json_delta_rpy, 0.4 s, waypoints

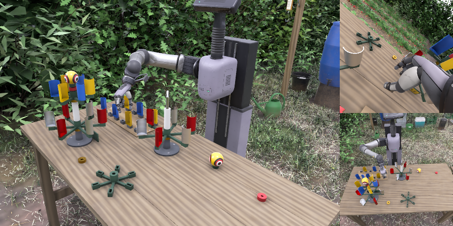R 564 -97 175, -1 25 -97, 100 0 -1, 29, tips 13 11 105, 13 68 105, 5 37 62, -8 34 56. Base. Camera 1212 907 686, -62 -67 -41, -74 67 2

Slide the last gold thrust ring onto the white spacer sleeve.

{"arm": {"position": {"x": 1.1, "y": -0.2, "z": -3.8}, "rotation": {"roll": 0.4, "pitch": 0.0, "yaw": -3.6}, "thumb": {"thumb_x": 0.1, "thumb_y": -0.2, "thumb_z": 0.0}, "index": {"index_x": 0.0, "index_y": 0.2, "index_z": 0.0}, "middle": {"middle_x": 0.0, "middle_y": 0.0, "middle_z": 0.1}, "ring": {"ring_x": 0.0, "ring_y": -0.8, "ring_z": -0.5}}}
